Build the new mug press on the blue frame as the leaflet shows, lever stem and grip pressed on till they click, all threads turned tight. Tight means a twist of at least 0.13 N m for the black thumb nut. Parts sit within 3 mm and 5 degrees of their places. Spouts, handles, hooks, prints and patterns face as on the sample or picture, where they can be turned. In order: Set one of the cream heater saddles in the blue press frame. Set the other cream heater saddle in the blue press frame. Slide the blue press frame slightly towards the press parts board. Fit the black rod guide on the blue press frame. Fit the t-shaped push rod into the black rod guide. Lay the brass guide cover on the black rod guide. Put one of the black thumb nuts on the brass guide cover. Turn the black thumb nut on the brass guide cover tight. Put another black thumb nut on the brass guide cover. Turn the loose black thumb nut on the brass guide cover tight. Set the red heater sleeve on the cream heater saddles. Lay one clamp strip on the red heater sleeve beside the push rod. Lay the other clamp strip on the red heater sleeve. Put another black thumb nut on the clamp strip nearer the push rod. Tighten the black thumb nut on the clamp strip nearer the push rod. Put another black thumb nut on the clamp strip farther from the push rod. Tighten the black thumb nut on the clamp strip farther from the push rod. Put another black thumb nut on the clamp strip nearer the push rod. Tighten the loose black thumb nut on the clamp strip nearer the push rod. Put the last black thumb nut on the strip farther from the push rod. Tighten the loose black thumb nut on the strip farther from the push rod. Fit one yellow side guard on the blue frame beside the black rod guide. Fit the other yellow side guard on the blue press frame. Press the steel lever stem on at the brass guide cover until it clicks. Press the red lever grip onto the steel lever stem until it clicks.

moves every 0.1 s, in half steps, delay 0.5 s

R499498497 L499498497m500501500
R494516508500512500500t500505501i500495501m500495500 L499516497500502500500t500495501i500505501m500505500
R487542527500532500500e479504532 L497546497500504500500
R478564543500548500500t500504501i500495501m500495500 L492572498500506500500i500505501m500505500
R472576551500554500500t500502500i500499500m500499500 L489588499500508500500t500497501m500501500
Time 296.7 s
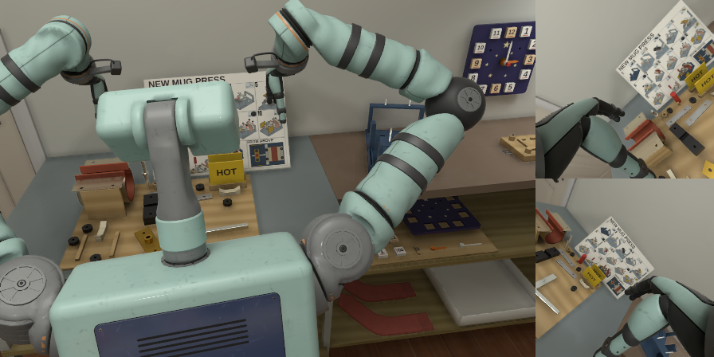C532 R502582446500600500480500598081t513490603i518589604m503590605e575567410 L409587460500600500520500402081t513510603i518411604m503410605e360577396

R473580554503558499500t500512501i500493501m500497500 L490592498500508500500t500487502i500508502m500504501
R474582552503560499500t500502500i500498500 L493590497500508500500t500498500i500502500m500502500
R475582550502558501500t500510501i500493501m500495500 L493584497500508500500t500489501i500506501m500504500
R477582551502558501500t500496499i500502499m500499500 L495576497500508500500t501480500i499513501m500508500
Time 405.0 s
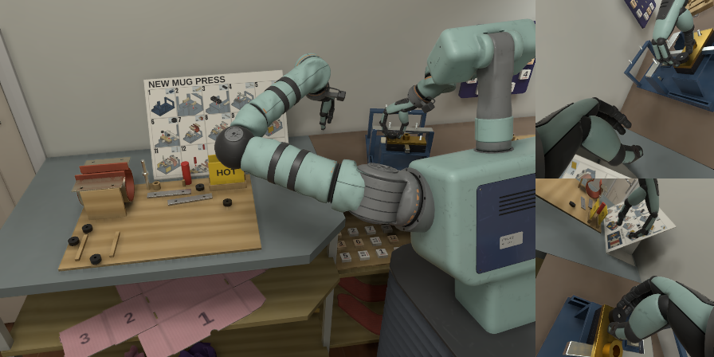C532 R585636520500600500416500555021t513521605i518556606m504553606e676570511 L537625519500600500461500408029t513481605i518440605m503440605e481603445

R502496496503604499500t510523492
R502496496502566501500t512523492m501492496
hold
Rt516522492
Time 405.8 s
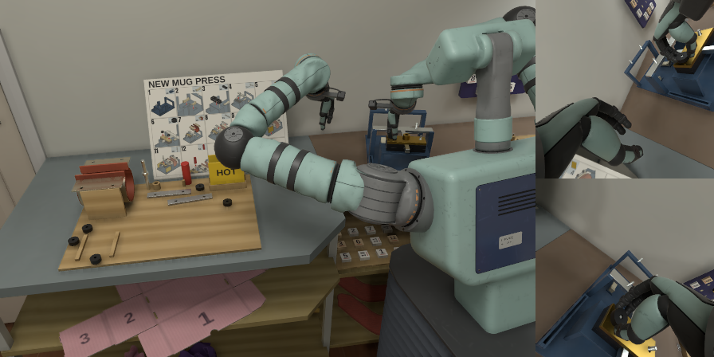C532 R585636520500600500526501597015t504525603i519551605m503553605e647560503 L537625519500600500461500408029t513481605i518440605m503440605e481603445

R499496497500560500500
R499496497500522500500t518523491
R501496498500506500500
hold
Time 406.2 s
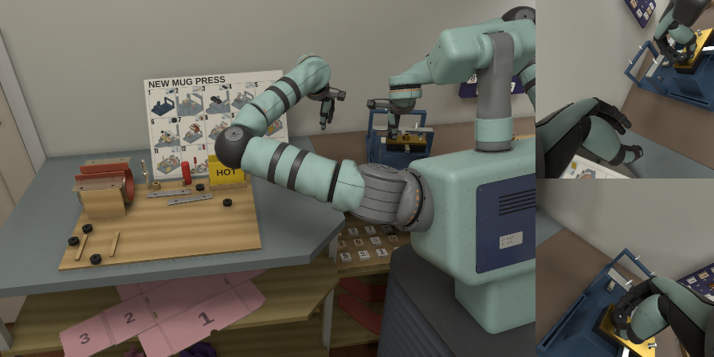C532 R585636520500600500530500595015t506525603i519551605m504553605e645560503 L537625519500600500461500408029t513481605i518440605m503440605e480603445

Rt513518494i499488495m500493497
Rt505506499i500496499m500497499
Rt500499500i500501500m500501500
Rt501498500m500501500
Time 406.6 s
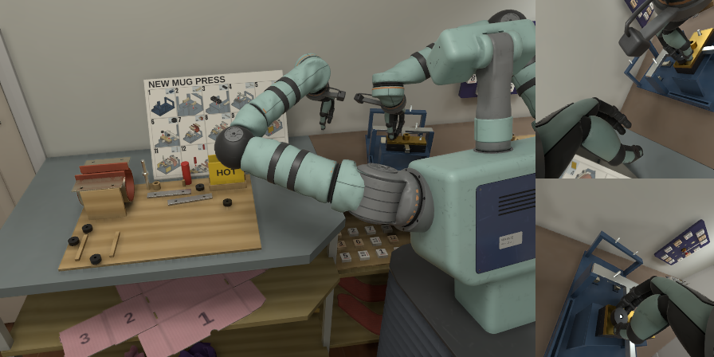C532 R585636520500600500565500576015t506525603i518552605m504553605e637561501 L537625519500600500461500408029t513481605i518440605m503440605e481603445

Rt502498500i499502500m500502500
Rt502497500i499502500m500502500
Rt503495501i500506500m500505500
Rt505493501i500509500m500508500
Rt505495501m500505500
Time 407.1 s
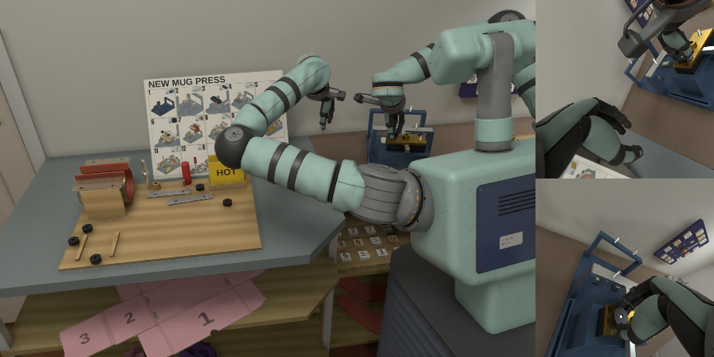C532 R585636520500600500565500576017t504524603i518553605m504554605e637561501 L537625519500600500461500408029t513481605i518440605m503440605e481603445

Rt505497501i500504500
Rm499500500
Rt502500500i500499500
hold
